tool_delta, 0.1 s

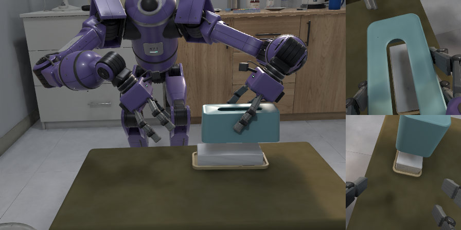R -32 393 996, 64 77 -2, -4 0 -100, 128. L 175 373 974, -59 81 2, 3 0 100, 99. Camera 512, -1 34 94, 100 4 0

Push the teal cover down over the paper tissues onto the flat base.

R500500500 L506500531500501499483
